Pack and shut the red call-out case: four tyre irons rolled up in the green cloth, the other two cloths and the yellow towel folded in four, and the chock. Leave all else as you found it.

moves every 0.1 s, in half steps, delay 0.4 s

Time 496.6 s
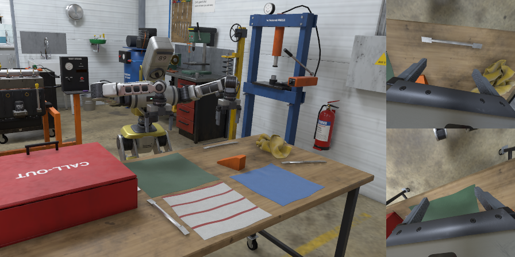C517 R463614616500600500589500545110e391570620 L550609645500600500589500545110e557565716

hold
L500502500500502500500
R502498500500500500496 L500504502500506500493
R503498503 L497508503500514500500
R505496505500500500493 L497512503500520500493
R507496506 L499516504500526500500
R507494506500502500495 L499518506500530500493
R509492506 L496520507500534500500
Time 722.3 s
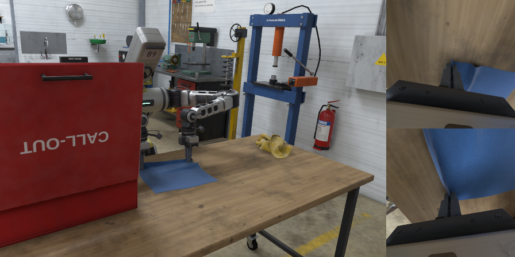C517 R449642563504600493549492413002e386579528 L500642591505600493549491413003e551576643

R501490496e502488502 L503490497502500502500
R504478493503500503500 L506478493503500503500e500482502
R506464489507500504500 L507464487507500504500
R510454484509500506500 L508454481511500504500
R511452478511500506500 L511450476511500506500
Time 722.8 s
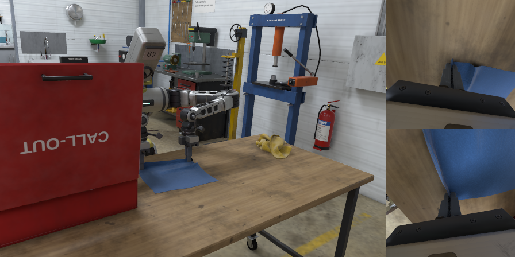C517 R449642563504600493549492413002e386579528 L500642591504600493549492413003e551576643

R513450476511500506500 L516450473509500506500
R517456469507500504500 L519456467507500504500
R520462463505500503500 L522462462505500503500
R523470458505500503500 L524472456505500503500
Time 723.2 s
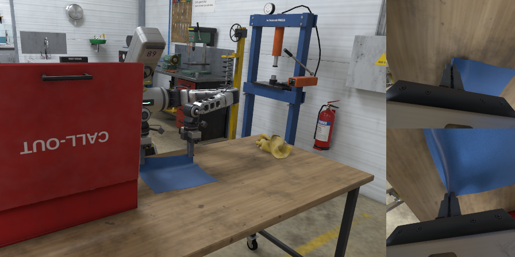C517 R451632559500600499549499413002e386574528 L503632587500600500549499413003e550570641

R524478454505500503500 L526480452505500503500
R527488450505500503500 L529488451505500503500
R527496450505500503500 L529496449505500503500e483496466
R527504450505500503500 L529504449505500503500
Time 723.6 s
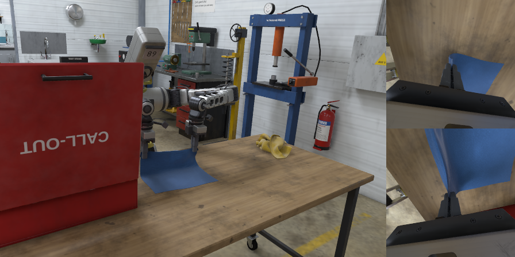C517 R455623551498600505549505413002e387571529 L507624579497600505549505413003e548568637

R524512452505500503500 L529510451504500501500
R521518457503500503500 L525518458504500501500
R518520465502500502500 L520520463504500501500
R517522469503500503500 L517522469504500501500
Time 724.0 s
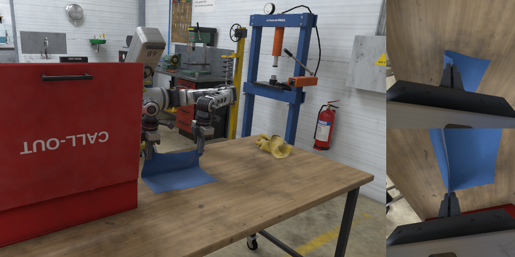C517 R461622541495599509549511413002e392572529 L514622568494599509549511413003e544568629

R516526471 L516526471502500502500
R514530474502500500500 L516530473502500502500
R511534478502500500500 L513532476502500500500
R510536482502500500500 L510534480502500500500
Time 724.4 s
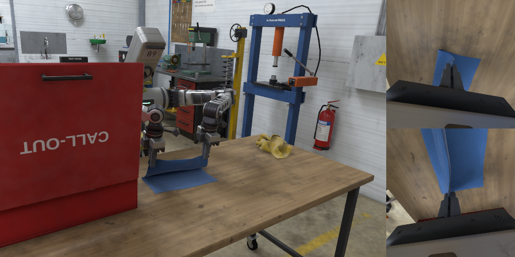C517 R465626532493599512548514414002e397574529 L518626559493599513548514414003e540571622

R509534486502500500500 L510536484
R506532489 L509534488
R504528493 L504530491502500500500
R503526495 L503526495
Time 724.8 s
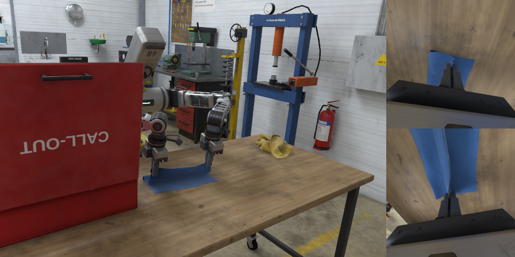C517 R468633527492599514548516414002e401578529 L521633554492599514548517414003e537575617

R503522497 L503522497e495502495
R500514498e504500501 Le498502498
L500512500
hold
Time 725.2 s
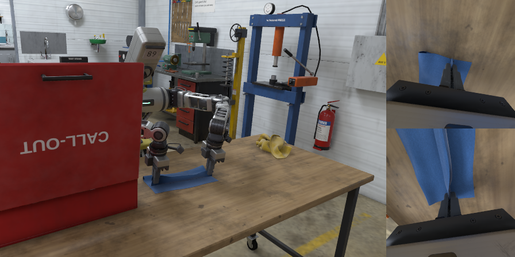C517 R469639525492599515548517414002e402581529 L522639552491598515548518414003e535579615

hold
R501500494495500497511 L501506496493500496510
R506500491487500493525 L504506493487500493524
R507500487483500492500 L506506489484500490500
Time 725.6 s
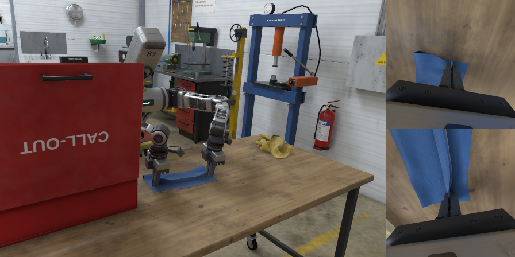C517 R469641525492599515548517414002e403581529 L523641551492599515548517414004e535579614

R509500486486500491512 L509498486484500490512
R510498484487500493500 L510496484487500493500
R510498482491500496500 L510498482491500496500
R512500480495500497500 L510500480
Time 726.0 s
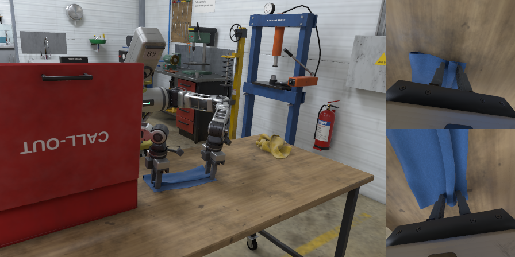C517 R470641524495600509549510413027e401581529 L523642550495599509548510413028e536579616

R513500478 L511500478
R513500476 L513500476
R513500476 L515500477
R513502476 L514500474
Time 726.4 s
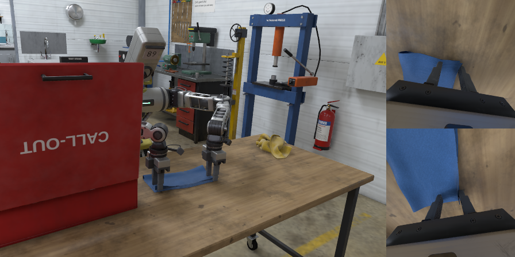C517 R472641520500600500549500413040e401580529 L526641546500600500549500413040e537579617

R513500476 L514500474
R513500478 L513500478
R512498480500500500505 L512500480498500498505
R509492486 L507492485
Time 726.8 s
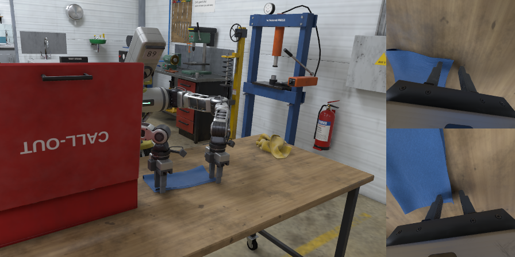C517 R475641514500600500549500413040e405580530 L529641541499600500549501413040e533580612

R506486489 L504486491
L503488495
hold
hold
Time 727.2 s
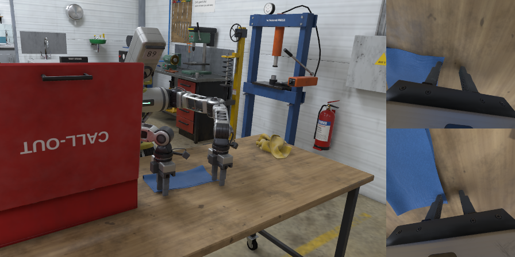C517 R477641510500600500549500413045e409580531 L531641537500600500549500413045e529580609

hold
hold
hold
R500488502500500500503 L503492505
R501476506500502500506 L508482510500500500505
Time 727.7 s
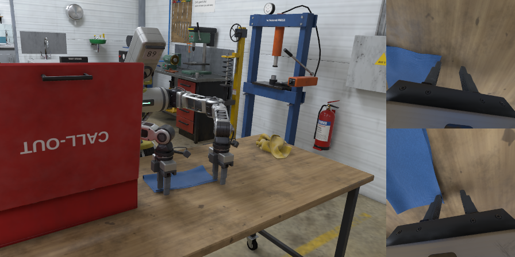C517 R478639509500600500549500413045e409580531 L531639536500600500549500413045e528580608

R507466514500506500500 L517466518e517474516
R514466521500512500500 L527458528500498500500
R519474527500520500500 L538460541500488500500
R522486529500530500500 L550468552498478500504
R526494530500534500500 L557474557498474500500
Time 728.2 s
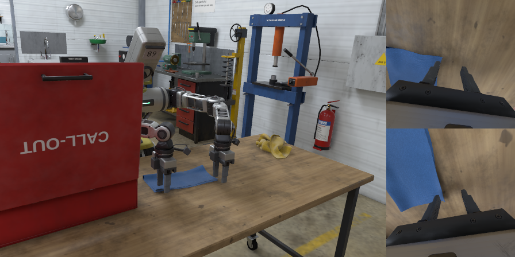C517 R478636510500600500548500412051e409579531 L533637537500600500549500413050e530579609

R528498532500534500503 L559478561498474500500
R526498532500534500500 L559482561498474498500e537484565
R526498532500534500500 L559482560498474498503e531486564
R526498530500534500500 L559482560498474500500e528492561
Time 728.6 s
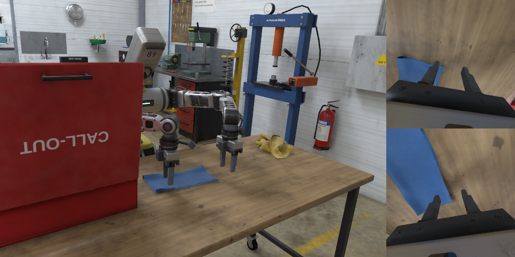C517 R482631516500600500532500405051e411576532 L542629547501600499558498419054e537573618

R526500530500534500504 L561484560498474500500e524494560
R528498532500534500500 L561484560498474498500e520494559
R526498532500534500500 L559484560498474498503e517496557
R526498530500534500500 L559484560498474498500e514496552
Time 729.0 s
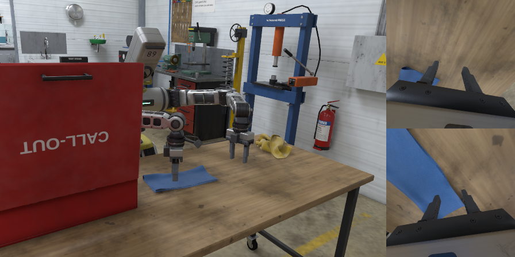C517 R489631524500600500503500400054e418575534 L556624562503600497575496434057e547570635

R526498530500534498500 L561488560498474498500e512500552
R528498532500534498500 L559492558496472499500e510500547
R528500532500534500503 L558494555496470499505
R526502530500534500500 L558496553496470499500
